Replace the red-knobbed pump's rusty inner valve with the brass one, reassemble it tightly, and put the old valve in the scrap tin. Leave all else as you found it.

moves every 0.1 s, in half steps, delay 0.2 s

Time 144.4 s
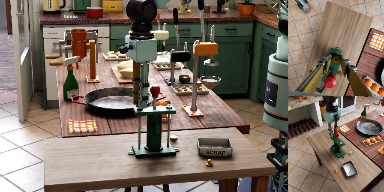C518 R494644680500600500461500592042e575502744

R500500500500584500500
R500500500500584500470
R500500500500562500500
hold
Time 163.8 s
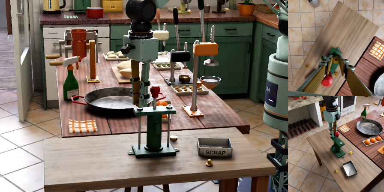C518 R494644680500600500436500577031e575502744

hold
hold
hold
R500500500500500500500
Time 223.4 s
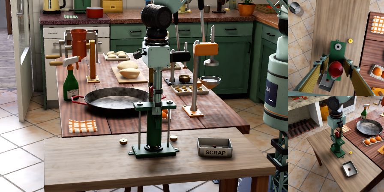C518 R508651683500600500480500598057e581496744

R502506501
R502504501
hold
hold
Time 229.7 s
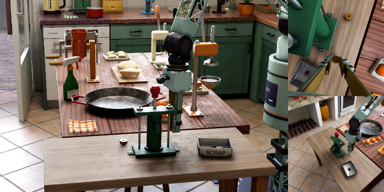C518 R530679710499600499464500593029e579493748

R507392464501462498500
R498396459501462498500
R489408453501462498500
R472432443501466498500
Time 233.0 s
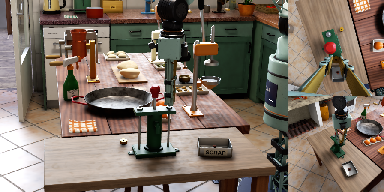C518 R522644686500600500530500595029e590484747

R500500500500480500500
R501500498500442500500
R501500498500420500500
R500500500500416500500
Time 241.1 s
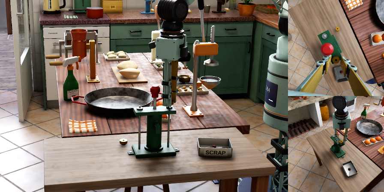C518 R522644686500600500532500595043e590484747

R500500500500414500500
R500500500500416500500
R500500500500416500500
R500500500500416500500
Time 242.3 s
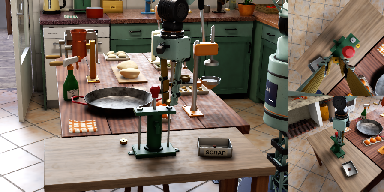C518 R522644686500600500433500574031e590484747

R500500500500584500500
R500500500500584500500
R500500500500584500500
R500500500500584500500
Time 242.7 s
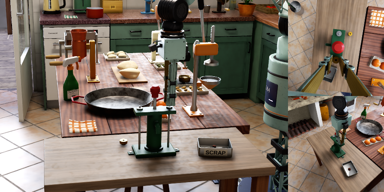C518 R522644686500600500489500599031e590484746

R500500500500578500511
R500500500500548500500
R500500500500510500500
R500500500500464500500
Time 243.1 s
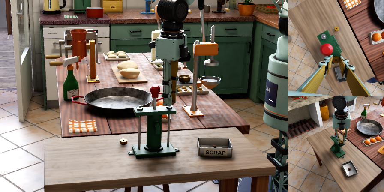C518 R522644686500600500548500588031e590484746

R500500500500432500500
R500500500500418500500
R500500500500414500500
R500500500500414500500
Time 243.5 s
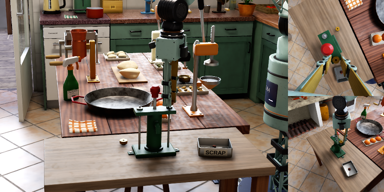C518 R522644686500600500539500592042e590484746

R502500501500416500500
R502500501500416500500
R500500500500416500500
R498500499500416500500
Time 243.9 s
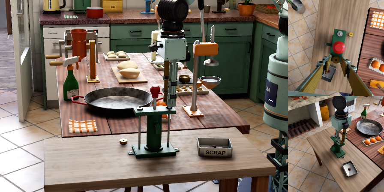C518 R522644686500600500470500595042e590484747

R500500500500422500470
R500500500500452500500
R500500500500492500500
R500500500500536500500
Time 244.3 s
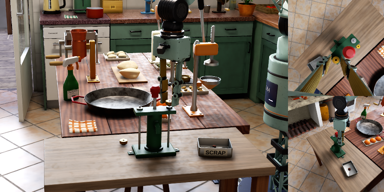C518 R522644686500600500425500566042e590484747

R500502500500568500500
R500502500500582500500
R500502500500586500500
R500502500500586500500
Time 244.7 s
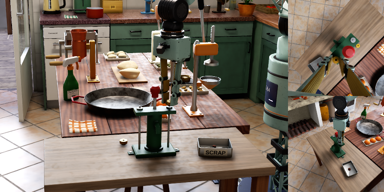C518 R522644686500600500428500569031e590484747

R500502500500584500500
R500502500500584500500
R500502500500584500500
R500502500498584499500
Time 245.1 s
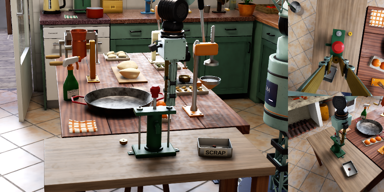C518 R522644686500600500489500599031e590484747

R500502500500578500500
R500502500500550500500
hold
hold
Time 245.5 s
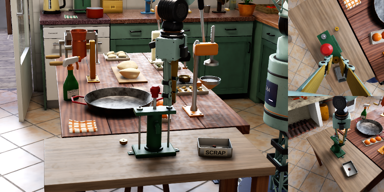C518 R522644686500600500548500588031e590484746

hold
R500500500500500500500
hold
hold
hold
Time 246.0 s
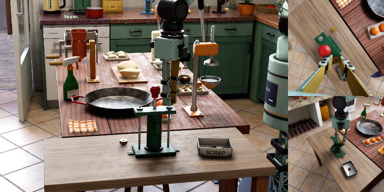C518 R522644686500600500555500584031e590484746

R500500500500498500511
R500500500500490500500
R500500500500462500500
R500500500500432500500
R500500500500418500500
R500500500500416500500
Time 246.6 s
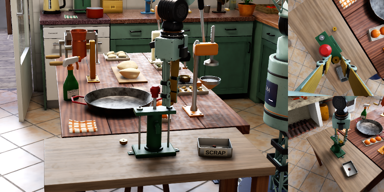C518 R522644686500600500545500590042e590484746

R500500500500416500500
R500500500500416500500
R500500500500416500500
R500500500500416500500
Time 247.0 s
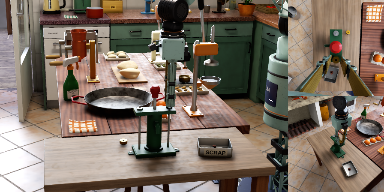C518 R522644686500600500485500599042e590484747

R500500500500416500500
R500500500500422500470
R500500500500452500500
R500500500500492500500
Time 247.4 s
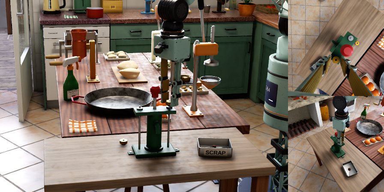C518 R522644686500600500436500577042e590484747

R500500500500536500500
R500500500500568500500
R500500500500582500500
R500500500500586500500
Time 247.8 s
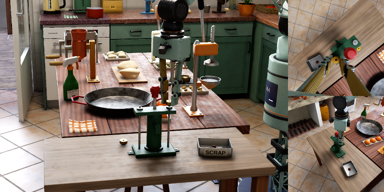C518 R522644686500600500420500559031e590484747

R500500500500586500500
R500500500500584500500
R500500500500584500500
R500500500500584500500
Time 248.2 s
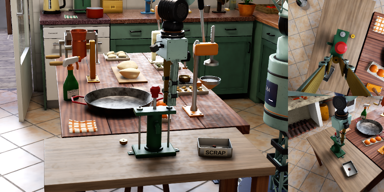C518 R522644686500600500467500594031e590484747

R500500500500584500500
R500500500500578500511
R500500500500548500500
R500500500500508500500
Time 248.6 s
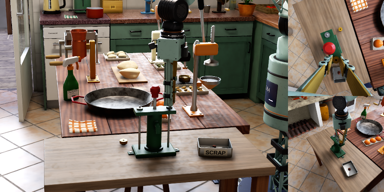C518 R522644686500600500535500594031e590484746

R500500500500464500500
R500500500500432500500
R500500500500418500500
R500500500500416500500
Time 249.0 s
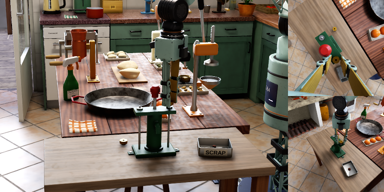C518 R522644686500600500550500587042e590484746

R500500500500416500500
R500500500500416500500
R500500500500414500500
R500500500500416500500
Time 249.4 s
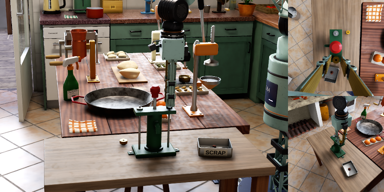C518 R522644686500600500486500599042e590484747

R500500500500416500500
R500500500500422500470
R500500500500452500500
R500500500500492500500
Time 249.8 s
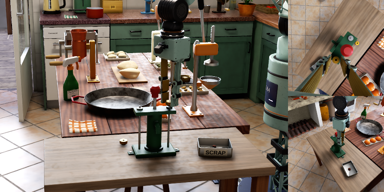C518 R522644686500600500431500572042e590484747

R500500500500536500500
R500502500500568500500
R500502500500582500500
R500502500500586500500
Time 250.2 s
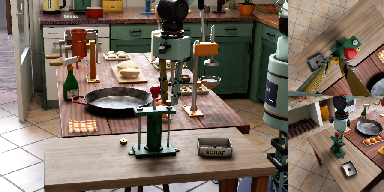C518 R522644686500600500423500564031e590484747

R500502500500586500500
R500502500500584500500
R500500500500584500500
R500500500500584500500
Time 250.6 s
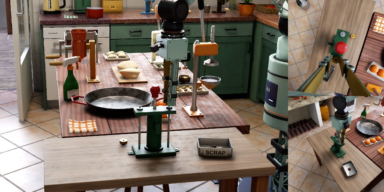C518 R522644686500600500474500597031e590484747

R500500500500584500500
R500500500500578500511
R500500500500548500500
R500500500500508500500
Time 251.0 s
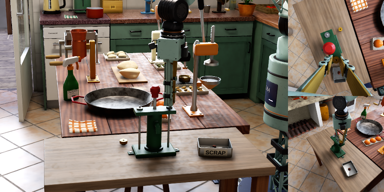C518 R522644686500600500528500596031e590484746

R500500500500464500500
R500500500500432500500
R500500500500418500500
R500500500500416500500
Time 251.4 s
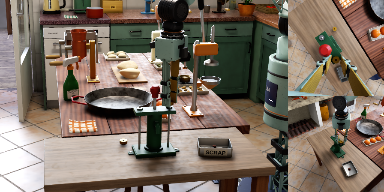C518 R522644686500600500545500589042e590484746

R500500500500416500500
R500500500500414500500
R500500500500414500500
R500500500500416500500
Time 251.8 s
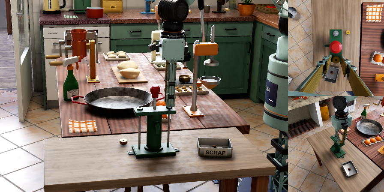C518 R522644686500600500486500599042e590484747

R500500500500416500500
R500500500500422500470
R500500500500454500500
R500500500500492500500
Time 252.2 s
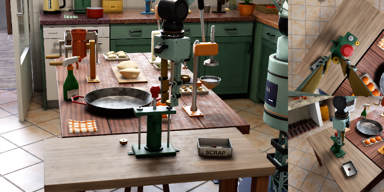C518 R522644686500600500430500572042e590484747

R500500500500536500500
R500500500500568500500
R500500500500584500500
R500500500500586500500
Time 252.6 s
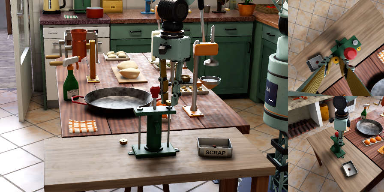C518 R522644686500600500423500564031e590484747

R500500500501584498500
R500500500501584498500
R500502500500584500500
R500500500499584502500
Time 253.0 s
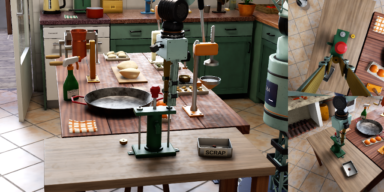C518 R522644686500600500467500594031e590484747

R500500500500584500500
R500500500500578500500
R500500500500550500500
hold
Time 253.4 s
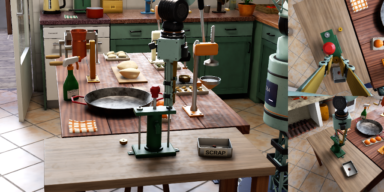C518 R522644686500600500535500594031e590484747

hold
hold
R500500500500498500511
R500500500500490500500
R500500500500462500500
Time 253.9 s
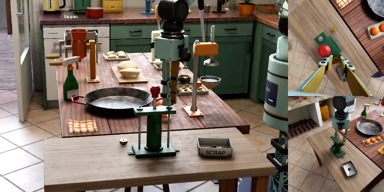C518 R522644686500600500555500584031e590484746

R500500500500432500500
R500500500500418500500
R500500500500416500500
R500500500500416500500
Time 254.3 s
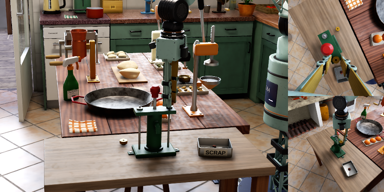C518 R522644686500600500539500592042e590484747

R500500500500416500500
R500500500500416500500
R500500500500416500500
R500500500500416500500
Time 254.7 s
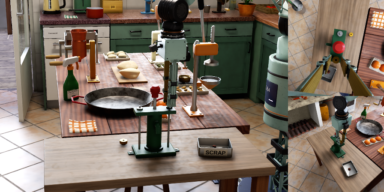C518 R522644686500600500470500595042e590484747

R500500500500422500470
R500500500500452500500
R500500500500492500500
R500500500500536500500
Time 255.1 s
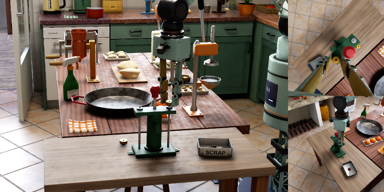C518 R522644686500600500421500561042e590484747

R500502500500568500500
R500502500502582501500
R500502500502584501500
R500502500500584500500
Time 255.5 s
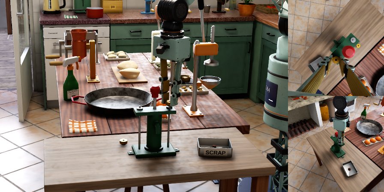C518 R522644686500600499433500575031e590484747

R500500500500584500500
R500500500500584500500
R500500500500584500500
R500500500500584500500
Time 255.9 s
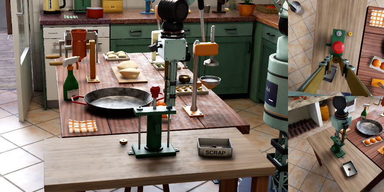C518 R522644686500600500489500599031e590484746

R500500500500580500511
R500500500500548500500
R500500500500508500500
R500500500500464500500
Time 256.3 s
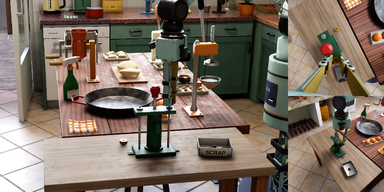C518 R522644686500600500542500591031e590484746

R500500500500432500500
R500500500500418500500
R500500500500416500500
R500500500500416500500
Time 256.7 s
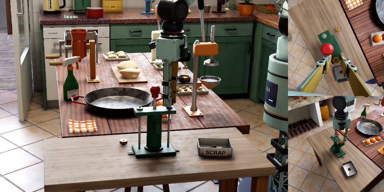C518 R522644686500600500532500595042e590484746

R500500500500416500500
R500500500500416500500
R500500500500416500500
R500500500500416500500
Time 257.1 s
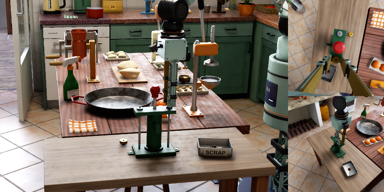C518 R522644686500600500470500596042e590484746

R500500500500422500470
R500500500500452500500
R500500500500490500500
R500500500500536500500
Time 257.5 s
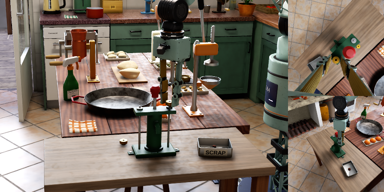C518 R522644686500600500421500562042e590484747

R500500500500568500500
R500500500500582500500
R500500500500586500500
R500500500500586500500
